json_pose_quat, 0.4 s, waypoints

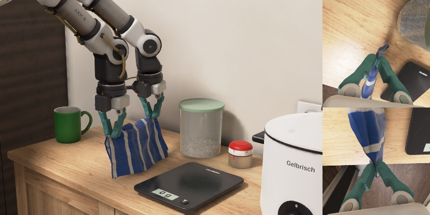R 471 91 122, 0 0 -100, 85 -53 0, 1. L 571 254 122, 7 12 -99, 85 -52 0, 1. Camera 533 -979 468, 5 96 -26, 100 -5 1
{"right": {"position": [0.471, 0.091, 0.122], "rotation": [0.002, -0.874, -0.486, 0.000], "gripper": 0.001}, "left": {"position": [0.571, 0.254, 0.122], "rotation": [0.035, -0.871, -0.486, -0.063], "gripper": 0.001}}

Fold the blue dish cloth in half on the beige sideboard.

{"right": {"position": [0.422, 0.122, 0.091], "rotation": [0.001, -0.874, -0.486, 0.001]}, "left": {"position": [0.521, 0.285, 0.090], "rotation": [0.035, -0.871, -0.486, -0.062], "gripper": 0.000}}
